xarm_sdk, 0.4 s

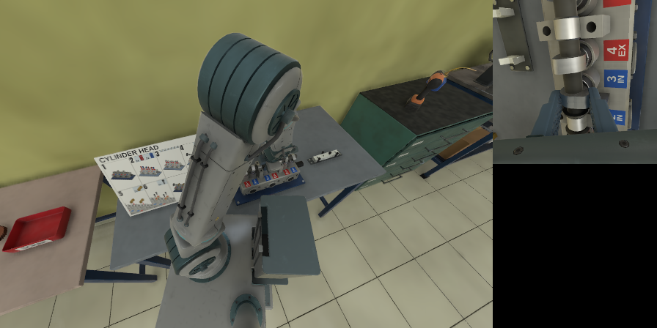R -148 -356 160, 11 -31 -94, -33 89 -33, 30. Base. Head -89 54. Camera -75 77 766, 1 -58 -81, -100 -2 0
arm.set_servo_cartesian([-147.9, -356.4, 159.9, -160.8, -0.2, -159.6])
arm.set_gripper_position(230)
base.move(0.0, 0.0, 0.0)
head.move(-88.7, 54.3)

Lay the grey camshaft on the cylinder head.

arm.set_servo_cartesian([-147.5, -357.6, 159.2, -167.6, -0.2, -159.6])
arm.set_gripper_position(0)
base.move(0.1, 0.0, 0.0)
head.move(-88.6, 54.3)
